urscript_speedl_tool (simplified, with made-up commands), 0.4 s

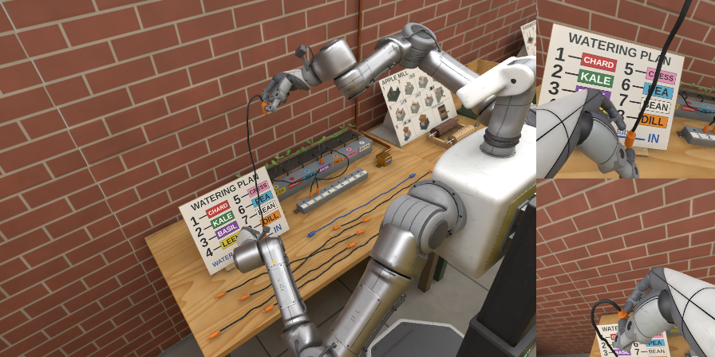R -60 408 868, -69 65 -30, -37 5 93, 2, tips 18 38 122, 19 63 123, 7 48 68, -11 47 60. L -121 872 827, 49 68 55, 75 0 -66, 19, tips 16 -26 122, 18 -75 124, 7 -47 80, -11 -43 71. Base. Camera 1003, -7 60 80, 99 12 0

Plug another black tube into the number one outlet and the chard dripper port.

right: speedl(in_tool([0.000, 0.000, 0.000, 0.00, 0.00, 0.00]), a=5)
right: rq_move(255)
right: set_thumb([0.000, 0.000, 0.000])
right: set_index([0.000, 0.000, 0.000])
right: set_middle([0.000, 0.000, 0.000])
right: set_ring([0.000, 0.000, 0.000])
left: speedl(in_tool([0.009, -0.001, 0.008, 0.00, 0.00, 0.00]), a=5)
left: rq_move(208)
left: set_thumb([0.000, 0.000, 0.000])
left: set_index([0.000, 0.002, 0.000])
left: set_middle([0.000, 0.000, 0.000])
left: set_ring([0.000, 0.000, 0.000])
set_base([0.000, 0.000, 0.000])
